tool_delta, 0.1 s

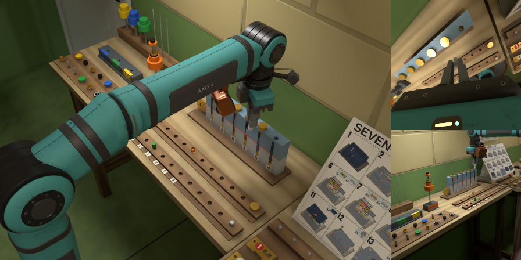R 136 704 759, -1 100 1, 27 1 -96, 11. Camera 885, -1 70 72, 100 1 0

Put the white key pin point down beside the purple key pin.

R550522503500501500496
